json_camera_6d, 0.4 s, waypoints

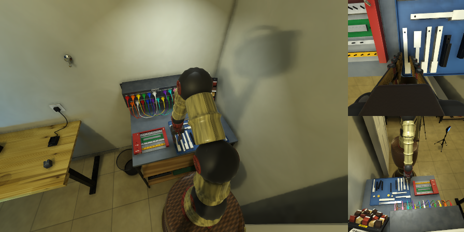R 23 189 1021, 0 64 77, 97 -19 16, 23. Base. Camera 963, 0 -64 -76
{"arm": {"position": [0.023, 0.189, 1.021], "rotation": [-0.248, -0.742, 0.623, 0.969, -0.187, 0.162], "gripper": 0.023}, "base": [0.000, 0.000, 0.000]}

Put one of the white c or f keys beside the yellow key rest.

{"arm": {"position": [0.023, 0.205, 1.039], "rotation": [-0.257, -0.737, 0.626, 0.966, -0.196, 0.166], "gripper": 0.009}, "base": [0.000, -0.001, 0.000]}
